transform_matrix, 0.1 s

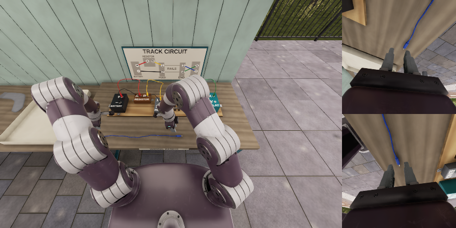R 397 -14 96, -2 -23 -97, 100 -9 0, 29. L 405 476 114, 8 33 -94, -97 -20 -15, 29. Base. Camera 16 3 779, 59 0 -81, 1 -100 0
right matrix: 0.087 0.996 -0.021 0.397 0.969 -0.089 -0.230 -0.014 -0.231 0.000 -0.973 0.096; gripper: 0.029
left matrix: 0.236 -0.969 0.076 0.405 -0.922 -0.198 0.333 0.476 -0.307 -0.149 -0.940 0.114; gripper: 0.029
base: 0.000 0.000 0.000

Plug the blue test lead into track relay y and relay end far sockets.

right matrix: 0.034 0.999 -0.004 0.388 0.935 -0.033 -0.352 -0.020 -0.352 0.009 -0.936 0.081
left matrix: 0.100 -0.995 0.024 0.387 -0.919 -0.083 0.385 0.483 -0.381 -0.061 -0.923 0.089
